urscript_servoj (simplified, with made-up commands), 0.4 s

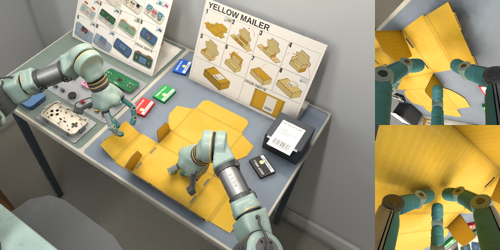R joints 71 30 -71 92 -119 90 120, 530 -42 21, 1 47 -88, -1 88 47, 14, tips 0 -13 146, 14 8 147, -14 8 147. L joints 71 41 -58 95 -124 112 103, 525 169 87, 0 -41 -91, 1 91 -41, 43, tips 0 29 147, 26 -15 147, -26 -15 147. Torso joints 291. Base. Camera 25 -425 1015, 52 36 -78, 57 -82 0
right: servoj([1.2323, 0.5164, -1.2384, 1.6049, -2.0714, 1.5628, 2.1026])
right: rq_move(230)
right: set_thumb([0.000, -0.013, 0.146])
right: set_index([0.014, 0.008, 0.147])
right: set_middle([-0.014, 0.008, 0.147])
left: servoj([1.2409, 0.7232, -1.0136, 1.6557, -2.1579, 1.9461, 1.8054])
left: rq_move(178)
left: set_thumb([0.000, 0.029, 0.147])
left: set_index([0.026, -0.015, 0.147])
left: set_middle([-0.026, -0.015, 0.147])
set_torso([0.291])
set_base([0.000, 0.000, 0.0000])

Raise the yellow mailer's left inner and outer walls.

right: servoj([1.2145, 0.5122, -1.2439, 1.5962, -2.0762, 1.5505, 2.1001])
right: rq_move(204)
right: set_thumb([0.000, -0.035, 0.152])
left: servoj([1.1594, 0.7797, -1.0517, 1.6206, -2.1860, 1.8734, 1.7260])
left: rq_move(176)
left: set_thumb([0.000, 0.030, 0.147])
left: set_index([0.026, -0.015, 0.146])
set_base([0.000, 0.000, 0.0006])
